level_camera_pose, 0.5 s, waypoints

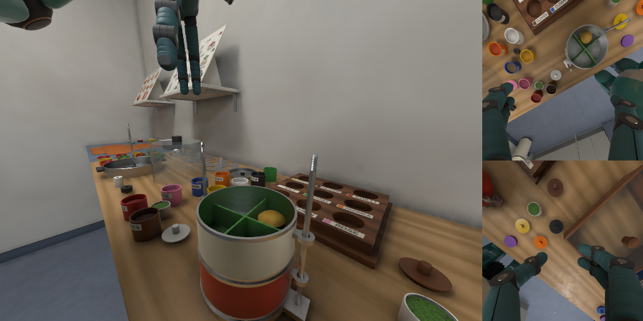R 293 21 43, 0 100 1, 100 0 5, 46, tips 0 -32 146, 12 31 147, -12 31 147. L -84 -58 253, -1 100 0, 16 0 -99, 126, tips 0 82 142, 12 -81 143, -12 -81 142. Base. Head 46 14. Camera 228, 0 25 97, 100 0 0
R573505261500600501600500505046t500500500i500500500m500500500 L479486313499600500516500401126t500500500i500500500m500500500 B500500500 E500500

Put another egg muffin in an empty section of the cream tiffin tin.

R590510236499600500600501495046 L479486313499600499516500401126t500501500 E499500
